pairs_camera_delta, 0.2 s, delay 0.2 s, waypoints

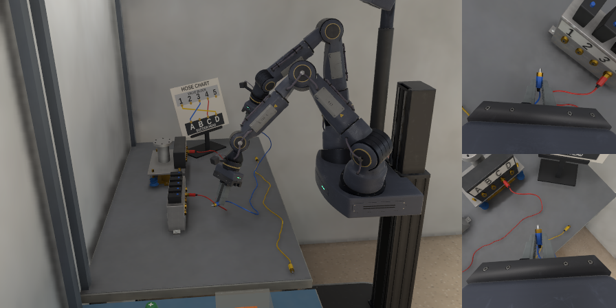R 66 -131 1995, -33 73 60, 54 -38 75, 12. L -38 165 1660, -30 94 15, -59 -30 75, 12. Base. Camera 1715, -3 -93 -38

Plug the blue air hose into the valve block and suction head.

R: position x=-89 y=+55 z=-16 rotation rx=-2.6 ry=-15.5 rz=-8.6 grip=-12 | L: position x=-26 y=-16 z=+32 rotation rx=-0.1 ry=+14.0 rz=+6.1 grip=-12 | base forward=+0 left=+0 turn_left=+0.0
